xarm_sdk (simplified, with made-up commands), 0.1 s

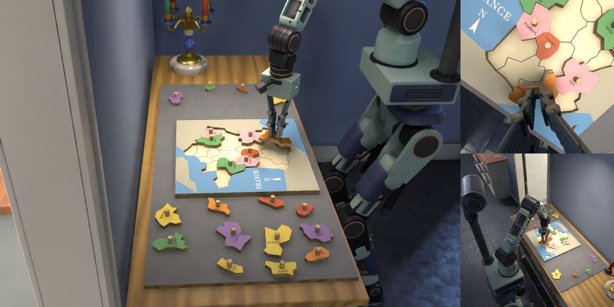R 432 205 881, 0 -1 -100, 82 -57 0, 10. Base. Camera 692 1477 1650, -8 -83 -55, -100 8 3
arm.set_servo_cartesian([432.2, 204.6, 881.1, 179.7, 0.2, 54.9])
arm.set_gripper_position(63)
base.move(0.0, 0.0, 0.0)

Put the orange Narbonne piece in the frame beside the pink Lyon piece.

arm.set_servo_cartesian([432.1, 204.0, 874.8, 179.8, 0.1, 54.8])
arm.set_gripper_position(0)
